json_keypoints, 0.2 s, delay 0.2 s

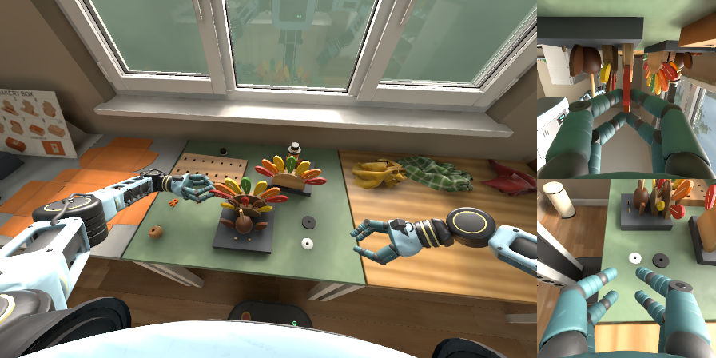R 323 -230 134, 2 73 -69, 100 -1 2, 23, tips 19 -20 131, 19 20 131, -19 20 131, -19 -20 131. L 480 247 112, -3 -100 -5, 100 -3 0, 3, tips 19 10 130, 19 -10 130, -19 -5 130, -19 5 130. Base. Camera 128 7 634, 62 6 -78, 9 -100 0
{"right": {"points": [320.4, -317.5, 216.7, 301.7, -230.0, 133.9, 345.0, -230.5, 134.8], "thumb": [18.5, -19.7, 130.7], "index": [18.6, 19.9, 131.4], "middle": [-18.6, 19.7, 130.9], "ring": [-18.6, -19.8, 131.1]}, "left": {"points": [483.9, 366.4, 117.9, 492.2, 246.2, 111.5, 468.7, 246.9, 111.6], "thumb": [18.7, 9.8, 130.1], "index": [18.6, -9.9, 130.3], "middle": [-18.6, -5.3, 129.9], "ring": [-18.6, 5.4, 129.9]}, "base": [0.0, 0.0, 0.000]}

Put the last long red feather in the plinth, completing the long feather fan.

{"right": {"points": [320.6, -317.9, 216.6, 301.9, -230.3, 133.8, 345.1, -230.9, 134.7], "thumb": [18.5, -20.1, 130.7], "index": [18.6, 20.5, 130.5], "middle": [-18.6, 19.3, 130.9], "ring": [-18.6, -19.3, 131.2]}, "left": {"points": [484.7, 372.5, 122.2, 501.2, 252.1, 115.9, 461.0, 253.3, 116.1], "thumb": [19.1, 20.0, 130.3], "index": [18.6, -19.9, 130.6], "middle": [-18.6, -18.4, 130.4], "ring": [-18.6, 17.6, 130.4]}, "base": [0.2, 0.2, 0.000]}
